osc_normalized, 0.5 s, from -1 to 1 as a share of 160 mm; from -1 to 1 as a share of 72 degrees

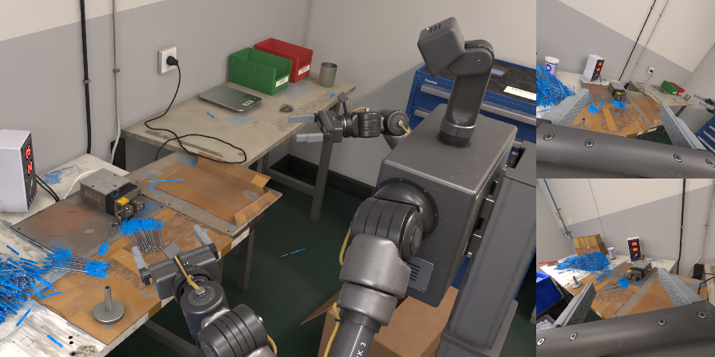R 518 -258 287, 75 65 -9, 66 -75 4, 98. L 426 414 324, 84 -54 -7, -52 -83 19, 110. Camera -142 1115 1019, 40 -76 -51, -85 -52 11

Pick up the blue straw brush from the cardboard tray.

[0.604, 0.131, -0.072, -0.142, 0.191, -0.055, -0.41, 0.000, 0.000, 0.000, 0.000, 0.000, 0.000, -1.00]
